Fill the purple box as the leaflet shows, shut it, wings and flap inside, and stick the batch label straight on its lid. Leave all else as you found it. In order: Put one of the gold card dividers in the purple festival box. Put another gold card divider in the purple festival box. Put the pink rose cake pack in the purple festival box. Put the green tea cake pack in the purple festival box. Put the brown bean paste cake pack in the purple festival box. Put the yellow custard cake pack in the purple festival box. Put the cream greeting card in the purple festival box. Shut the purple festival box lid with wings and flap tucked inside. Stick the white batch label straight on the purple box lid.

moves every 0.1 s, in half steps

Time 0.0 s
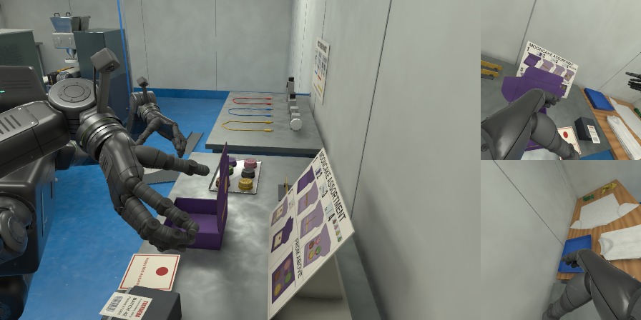C525 R492559344591541504496518402096t515488623i521606624m504606625r487607622l472604602e396559317 L450594471491539409401490506096t515512623i521394624m504394625r487393622l472396602e395635552

R497498501 L499498502
hold
Li501500500r500511501l500502501
L497498501i502500500m501500500r500542494l502524507
Li502500500m502500500r502563467l506554496
Lr503551448l507561468
Ll505539455
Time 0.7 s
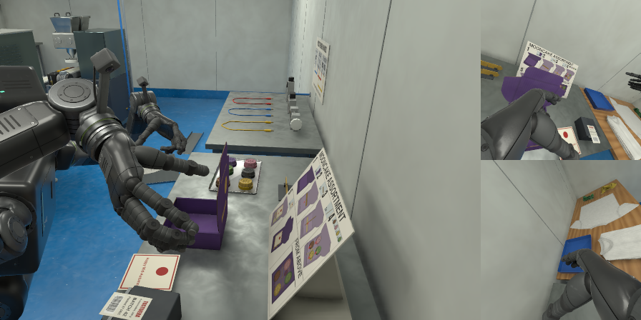C525 R492559344591541504496518402096t515488623i521606624m504606625r487607622l472604602e396559317 L449594470491540409401490506096t515512623i523395624m506394625r489457591l477450598e395634552

Ll501511465
Ll500499483
Lr500500495
Rm500498500 Ll501500497
Ri498500500m500481499r500489501l500498501
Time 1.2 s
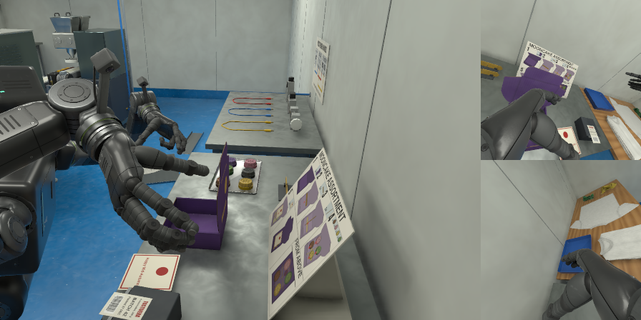C525 R492559344591541504496518402096t515488623i521606624m504606625r487607622l472604602e396559317 L449594470491540409401490506096t515512623i523394624m506394625r490460567l479461560e395634552

Ri496500500m500456485r500458494l502476507
Ri495500500m502445462r502437467l506446496
Rm502459456r503449447l507439468
Ri498500500m502482469r502476456l505461455
Rr501496479l501489465
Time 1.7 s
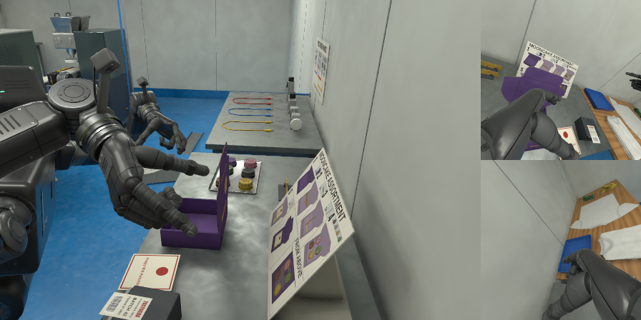C525 R492559344591541504496518402071t515488623i516604624m506544582r490540574l479538577e396559317 L450594470491540409401490506096t515512623i523394624m506394625r490460567l479461560e395634552

Rm500499493l500501483
Rr500500498 Li501502501
Rr500501496l501500497 L501498503503496499500t500494501i500509501m500506500
L504498505510492500500t500489501i500514501m500512500
Rr500500498 L509498508522484500500t500489501i500512500m500512500
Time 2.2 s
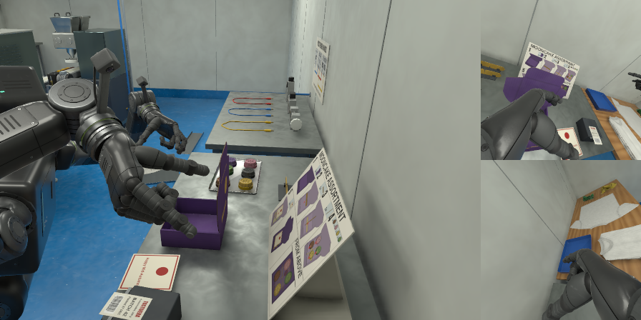C525 R492559344591541503496518402072t515488623i516605624m506544575r490540567l479539560e396559317 L450594471493542409401490503090t515506624i523404626m506400625r490460567l479461560e395633553

Rr500500499 L516498511533474501500t500494500i500503500m500505500
L521498512540466501500t500494500i500502500m500505500
L523498513546464500500i500502500m500502500l500500499
L523498516547464499500t500489501i500507500m500506500r500500498l500500498
L524500519547464496500t500497500i501500500m500501500r500499500l500500499
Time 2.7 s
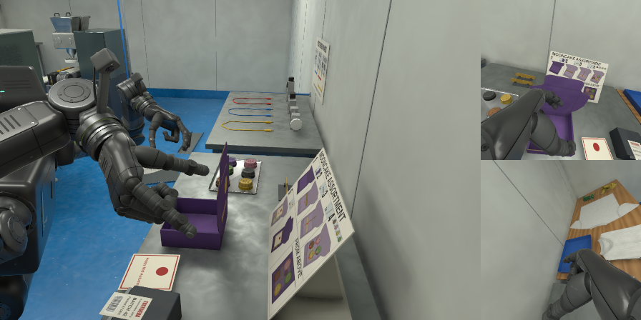C525 R492559344591541503496518402072t515488623i516605624m506543575r490540566l479539560e396559317 L456595475515570430404493473071t515496624i523411626m506409625r490460566l479461559e401615553

L526504523546466490500t500501500i500499500m500501500l500500501
L525508527547470481500i500497500l500500501
L524510531548476477500
R498496503 L522512535548478477500
L523514540548482477500
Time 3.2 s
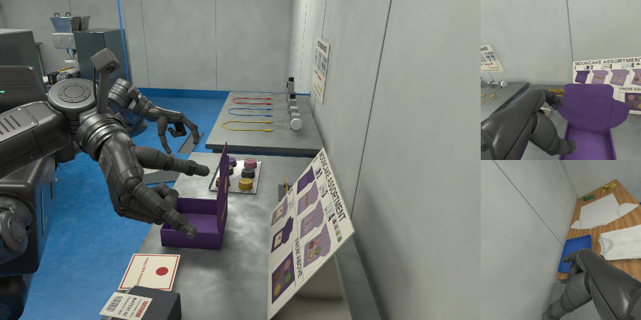C525 R492559344591541503496518402072t515488623i516605624m506543575r490540566l479539560e396559317 L464598483540587470415523453071t515496625i524410626m506410625r490459566l479461560e404604551

L522518549549490475500
L522522564549500478500
L518524576548510480500
L514522590541520487500
L506520597529528496500e386522563
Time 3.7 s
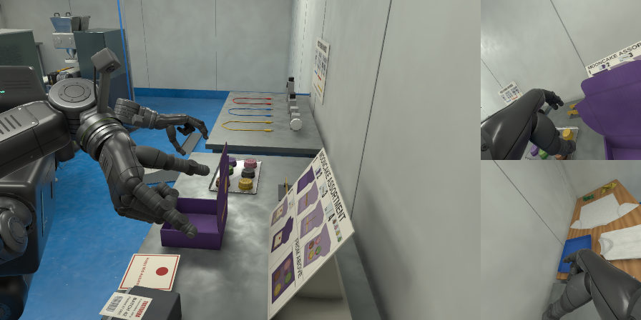C525 R492559344591541504496518402072t515488623i516605624m506543575r490540566l479539560e396559317 L470603501555583503421554471071t515496625i524410626m506410625r490459566l479461560e393607559

L501516605514530507500
L497514607500532514500
L494508600483530517500
L491504591469524517500
L490500581460518516500
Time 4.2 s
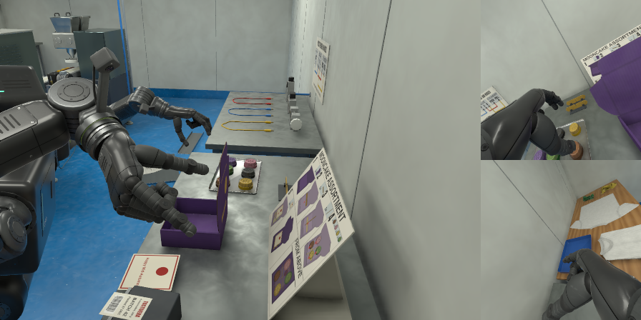C525 R492559344591541504496518402072t515488623i516605624m506543575r490540566l479539560e396559317 L469607525545588487411544490071t515496625i524410626m506410625r490459566l479461560e366610569

L489500575457516517500
L491500559464512514500
L493498542473510511500
L495500521485506507500
hold
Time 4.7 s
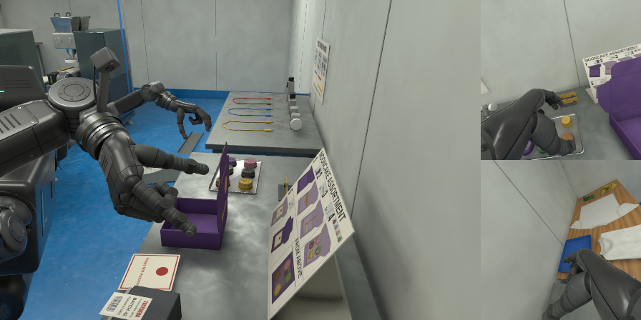C525 R492559344591541504496518402072t515488623i516605624m506543575r490540566l479539560e396559317 L467607538533585459406532489071t515496625i524410626m506410625r490459566l479461560e360611570

hold
L499498497
hold
hold
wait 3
L498496499 B500501499
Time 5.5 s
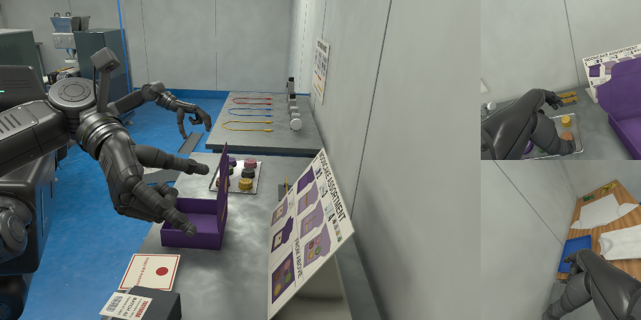C525 R492559344591541503496518402072t515488623i516605624m506543575r490540566l479539560e396559317 L467607538533585459406531489071t515496625i524410626m506410625r490459566l479461560e360611570

B503505490
B508512474
B514519457
B519525444
B522529436
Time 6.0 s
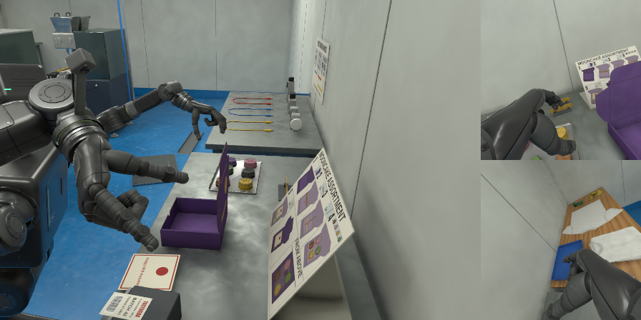C525 R482559337591541491482518403072t515488623i516605624m506543575r490540566l479539560e386559321 L484607531527585455405531502071t515496625i524410626m506410625r490459566l479461560e379611576

B524532430
B523532430
B521529435
B518524445
B514519457
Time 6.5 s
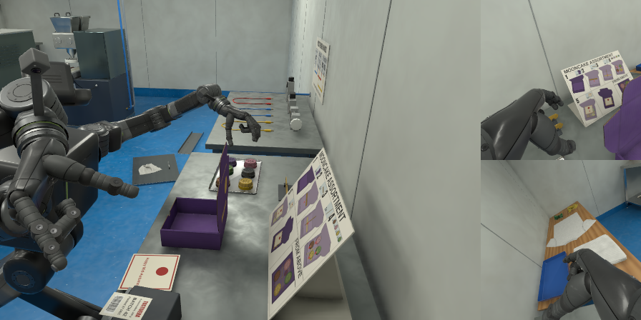C525 R464558328586541470461518410072t515488623i516605624m506543575r490540566l479539560e366559335 L511607517516585450408531524071t515496625i524410626m506410625r490459566l479461560e420611584

B509512474
hold
hold
hold
hold
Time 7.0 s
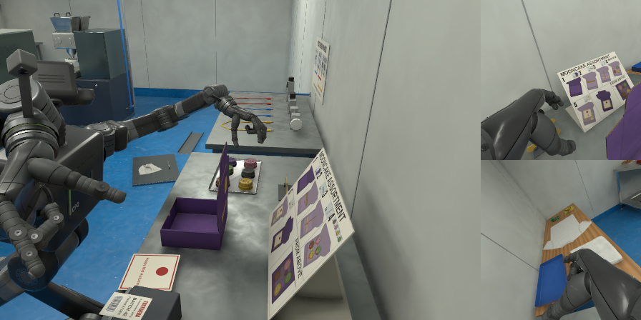C525 R462559326586541468458518411072t515488623i516605624m506543575r490540566l479539560e363559338 L514607514515585450409531527071t515496625i524410626m506410625r490459566l479461560e428611585

hold
hold
hold
hold
R495502504507502500500t500501500i500499500 L512508504503498502500t500499500m501501500
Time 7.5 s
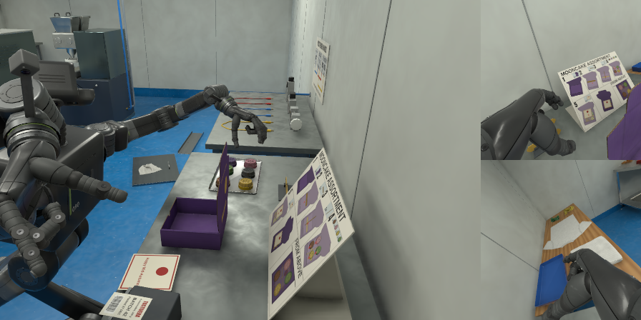C525 R462559326585541468458518411072t515488623i516605624m506543575r490540566l479539560e363559338 L514607514514585450409531527071t515496625i524410626m506410625r490459566l479461560e428611585

R492508512517504500500t500506502i500494502 L530520509507496507500t500494500i500506500m501507500
R487516523533508498500t500512501i500489501 L559540516516492516500t500488500i500511500m500512500
R484522530546510497500t500514501i500491501 L580554521522488520500t500489500i500511500m500512500
R482524534554514499500 L592566525530486520500t500489500i500511500m500512500
R483526535556516500500t500503500i500496500 L592570529536484518500t500491500i500512500m500512500
